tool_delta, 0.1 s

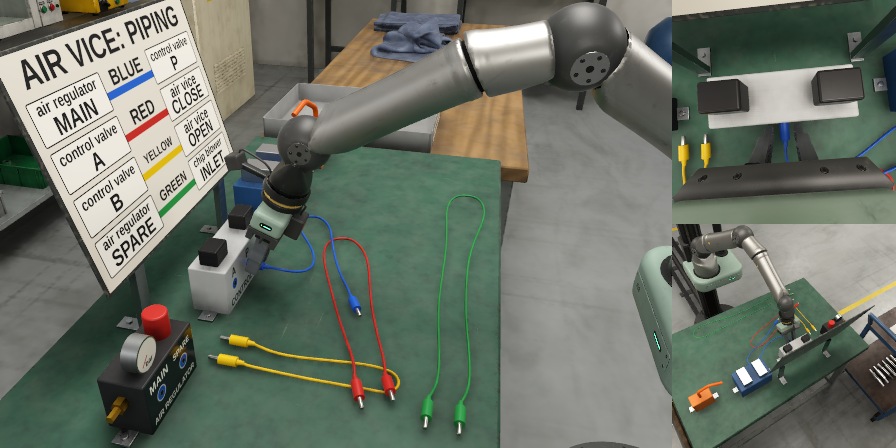R -121 516 769, -36 93 9, 24 0 97, 28. Camera 567, 0 50 86, 100 -1 0

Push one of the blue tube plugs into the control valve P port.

R500500499500500500500
